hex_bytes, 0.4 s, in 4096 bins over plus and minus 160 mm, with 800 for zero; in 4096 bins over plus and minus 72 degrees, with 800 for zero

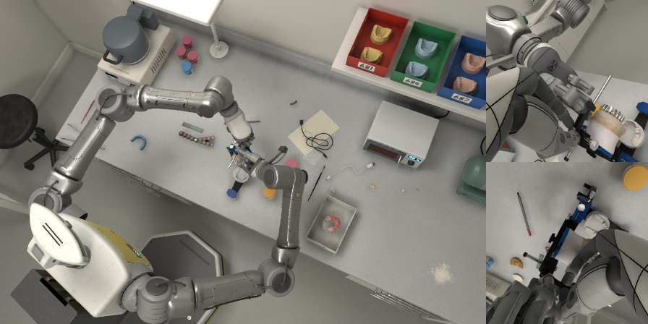R -179 1333 476, -78 5 62, 4 100 -3, 0, tips 18 41 122, 21 60 124, 7 49 67, -11 47 60. L -161 1320 504, 2 100 3, -54 -1 84, 0, tips 17 -38 134, 17 -61 135, 7 -47 76, -11 -43 67. Base. Camera 1599, -11 95 31, 99 12 0

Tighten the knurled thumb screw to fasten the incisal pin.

7FC7FE800800800800FFB8008008008038188178008008008008008007FC8108008017FC5E8F817FB82A8057FF7DF802800800800800800800800800800
